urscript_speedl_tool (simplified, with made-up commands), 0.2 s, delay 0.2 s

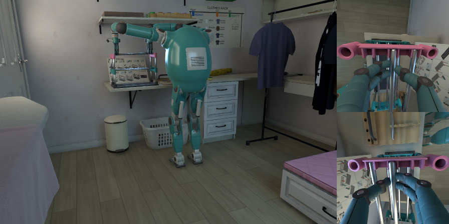R -187 0 2429, -7 99 13, 34 15 -93, 5, tips 0 -11 145, 12 11 146, -12 12 146. L -490 2 2314, -5 99 13, -34 -14 93, 5, tips 0 11 144, 12 -11 146, -12 -11 146. Base. Camera 1067, -1 24 97, 100 2 0

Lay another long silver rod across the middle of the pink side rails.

right: speedl(in_tool([-0.003, 0.002, 0.012, 0.00, 0.00, 0.00]), a=5)
right: rq_move(255)
right: set_thumb([0.000, 0.000, 0.000])
right: set_index([0.000, 0.000, 0.000])
right: set_middle([0.000, 0.000, 0.000])
left: speedl(in_tool([0.003, 0.000, 0.011, 0.00, 0.00, 0.00]), a=5)
left: rq_move(255)
left: set_thumb([0.000, 0.000, 0.000])
left: set_index([0.000, 0.000, 0.000])
left: set_middle([0.000, 0.000, 0.000])
set_base([0.000, 0.000, 0.00])
